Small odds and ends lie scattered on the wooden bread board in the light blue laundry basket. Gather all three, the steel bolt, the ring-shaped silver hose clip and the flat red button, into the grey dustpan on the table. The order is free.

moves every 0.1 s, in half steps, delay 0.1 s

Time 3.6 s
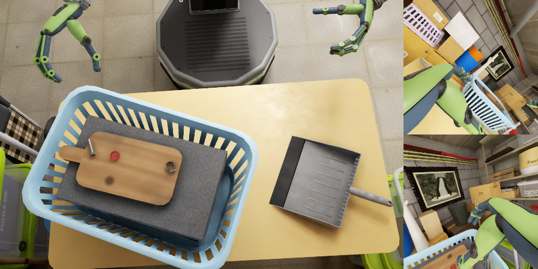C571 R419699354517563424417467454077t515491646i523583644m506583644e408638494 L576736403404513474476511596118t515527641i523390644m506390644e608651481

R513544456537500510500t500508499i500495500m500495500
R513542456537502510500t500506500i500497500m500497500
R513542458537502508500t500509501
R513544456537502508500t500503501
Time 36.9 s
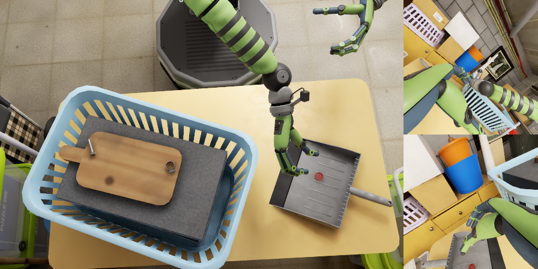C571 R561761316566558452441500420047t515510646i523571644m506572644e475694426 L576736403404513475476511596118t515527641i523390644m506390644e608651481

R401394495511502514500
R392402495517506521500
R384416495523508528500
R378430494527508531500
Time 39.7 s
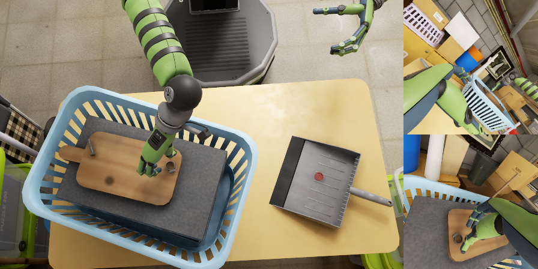C571 R466741312500600500427500431043t515512647i523570644m506571644e451691421 L576736403404513474476511596118t515527641i523390644m506390644e608651481

R503540495
R500532498
R500524500
R498514502
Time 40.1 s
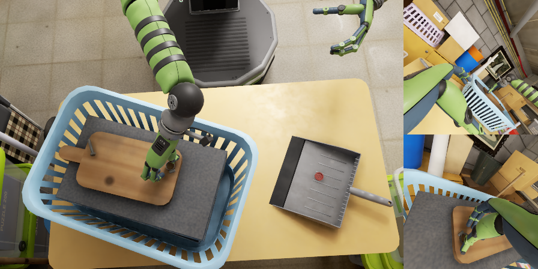C571 R467748310500600500429500430045t515511646i523570644m506571644e450693420 L576736403404513474476511596118t515527641i523390644m506390644e608651481

hold
hold
hold
R504498509
R512498518
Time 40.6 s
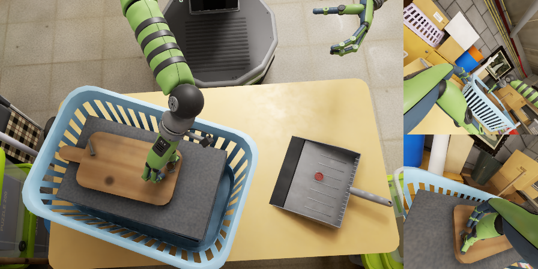C571 R467749311500600500429500430045t515511646i523570644m506571644e449693420 L576736403404513474476511596118t515527641i523390644m506390644e608651481

R520498524e502476510
R523498528
R523498528
R520498524498500502500
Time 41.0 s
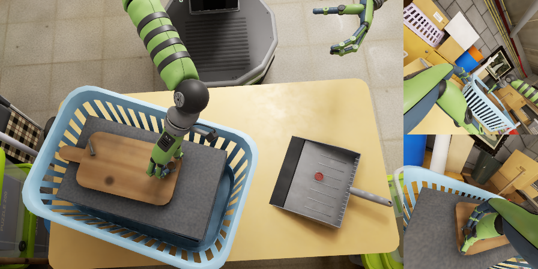C571 R470749314500600500429500430045t515511646i523570644m506571644e449689421 L576736403404513475476511596118t515527641i523390644m506390644e608651481

R515502519492500508500
R509504514481500516500
R509506512475500524500
R509506512471500527500
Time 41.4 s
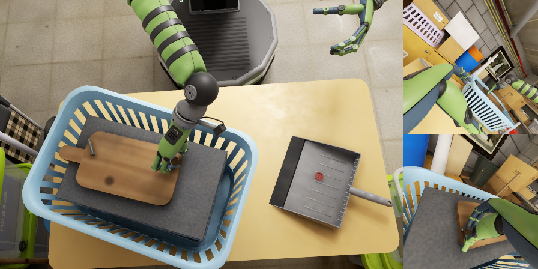C571 R473750316494600494429491430045t515511646i523570644m506571644e449685424 L576736403404513474476511596118t515527641i523390644m506390644e608651481

R509506512471500527500
R507508511473500526500
R504504507482500518500
R501502504490500510500
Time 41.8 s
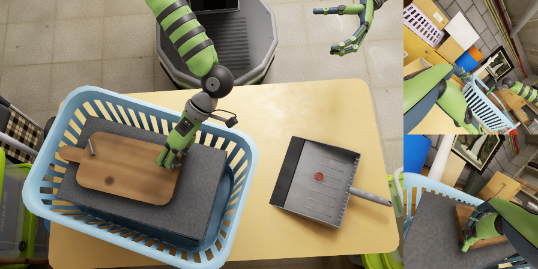C571 R474751317478595478432469433045t515511646i523570644m506571644e453680427 L576736403404513474476511596118t515527641i523390644m506390644e608651481

hold
Rt500503500i500497500m500497500
Rt500505500i500495500m500495500
Rt500505500i500495500m500495500
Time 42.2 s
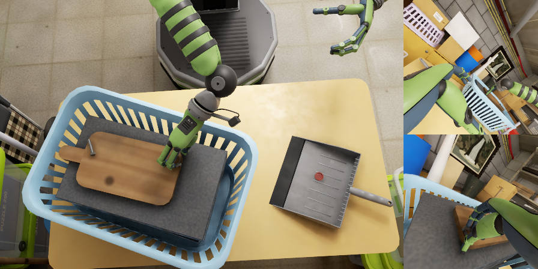C571 R474751317475594476433465434042t515513646i523569644m506569644e455680427 L576736403404513474476511596118t515527641i523390644m506390644e608651481

Rt500505500i500495500m500495500
Rt500505500i500495500m500495500
Rt500505500i500495500m500495500
Rt500505500i500495500m500495500
